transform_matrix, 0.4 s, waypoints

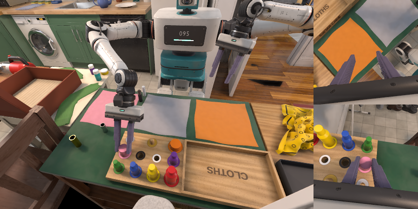R 685 -157 64, 57 1 -82, 2 -100 0, 34. L 332 181 178, 28 -19 -94, -56 -83 0, 62. Base. Camera 913 46 553, -69 -19 -70, -22 97 -5
right matrix: 0.819 0.016 0.573 0.685 0.015 -1.000 0.006 -0.157 0.573 0.004 -0.819 0.064; gripper: 0.034
left matrix: 0.775 -0.565 0.284 0.332 -0.532 -0.825 -0.190 0.181 0.341 -0.003 -0.940 0.178; gripper: 0.062
base: 0.000 0.000 0.000

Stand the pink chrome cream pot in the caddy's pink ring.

right matrix: 0.819 0.016 0.573 0.685 0.015 -1.000 0.007 -0.157 0.573 0.003 -0.819 0.054; gripper: 0.025
left matrix: 0.777 -0.561 0.284 0.332 -0.528 -0.828 -0.190 0.181 0.342 -0.003 -0.940 0.178
